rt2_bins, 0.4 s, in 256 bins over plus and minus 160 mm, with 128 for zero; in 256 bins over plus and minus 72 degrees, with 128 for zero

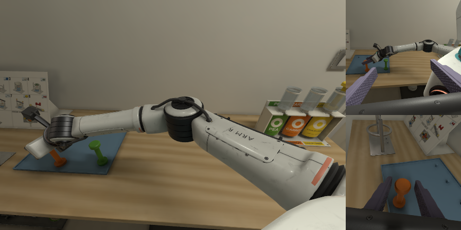R 677 190 976, 65 48 -59, 60 -80 0, 54. L 150 273 1325, 68 -65 -34, -61 -76 25, 128. Base. Head -29 36. Camera 147 -42 1367, 71 -39 -59, -48 -87 0

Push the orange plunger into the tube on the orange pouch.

0 128 128 128 128 128 128 227 128 128 128 128 128 128 0 128 128 128 128 128
